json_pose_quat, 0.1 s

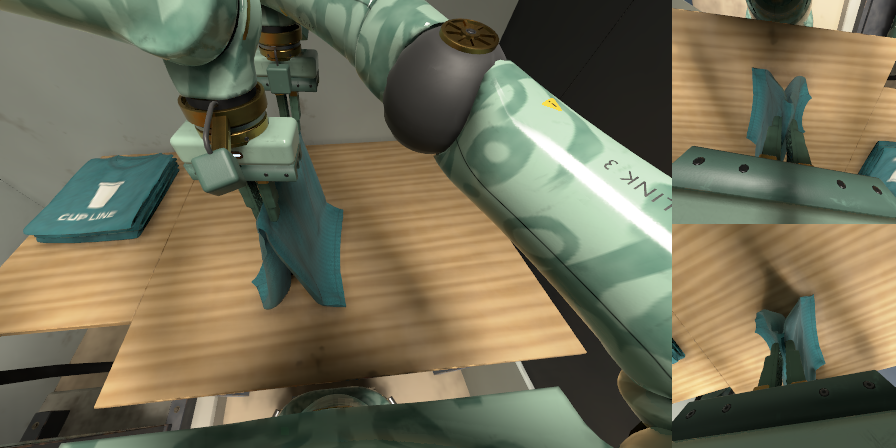R 601 43 292, 1 1 -100, -13 -99 -1, 7. L 379 71 292, 0 0 -100, 11 99 0, 8. Base. Head -5 52. Camera 167 -6 524, 61 -5 -79, -9 -100 0
{"right": {"position": [0.601, 0.043, 0.292], "rotation": [0.005, -0.998, 0.066, -0.002], "gripper": 0.007}, "left": {"position": [0.379, 0.071, 0.292], "rotation": [0.002, 0.057, 0.998, -0.002], "gripper": 0.008}, "base": [0.000, 0.000, 0.000], "head": [-0.088, 0.907]}

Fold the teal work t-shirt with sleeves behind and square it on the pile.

{"right": {"position": [0.595, 0.038, 0.316], "rotation": [0.005, -0.997, 0.079, -0.002]}, "left": {"position": [0.375, 0.072, 0.317], "rotation": [0.002, 0.070, 0.998, -0.002], "gripper": 0.006}, "head": [-0.086, 0.906]}
